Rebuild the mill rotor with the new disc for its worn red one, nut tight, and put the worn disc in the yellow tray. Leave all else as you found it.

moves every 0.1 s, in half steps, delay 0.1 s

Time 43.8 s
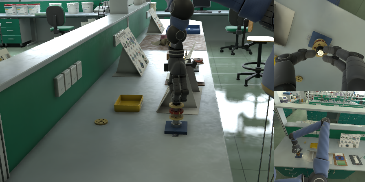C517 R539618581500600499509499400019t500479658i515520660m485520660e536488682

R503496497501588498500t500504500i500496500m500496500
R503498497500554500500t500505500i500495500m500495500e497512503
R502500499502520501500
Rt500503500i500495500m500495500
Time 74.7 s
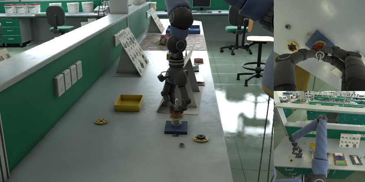C517 R539627580500600500454500589016t500479658i515516660m485519660e538478671

R503450497
R502452499e519470512
R499452496
R491458481
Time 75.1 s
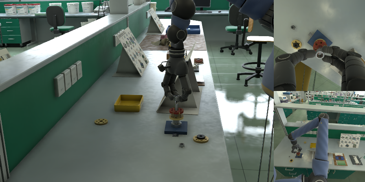C517 R539616580500600500454500589016t500479658i515516660m485519660e543472673

R478468460
R464482439500498500500
R451494421500496500500
R445502413e483512418
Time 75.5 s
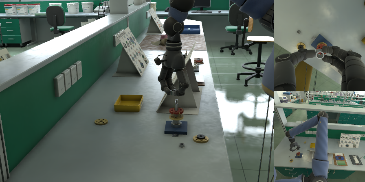C517 R534609573500600500453500588016t500479658i515516660m485519660e543469668

R447508413499496502500
R452528421499496502500t500504499m500495498
R457552433i500496498
R467574450499498502500
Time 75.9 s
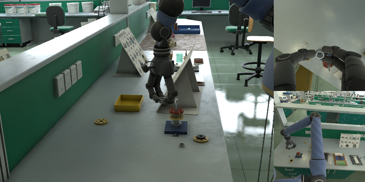C517 R522613555501600500450500587016t500479658i515516660m485519660e539473650

R479590467t500504498m500494497
R491596481
R500592494e474562476
R502572499
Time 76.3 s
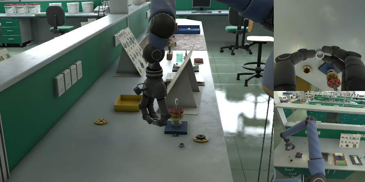C517 R516628547501600501450500586016t500479658i515516660m485519660e533486639

R504550499
R502526501
Rt500503499
Ri500497499m500495498
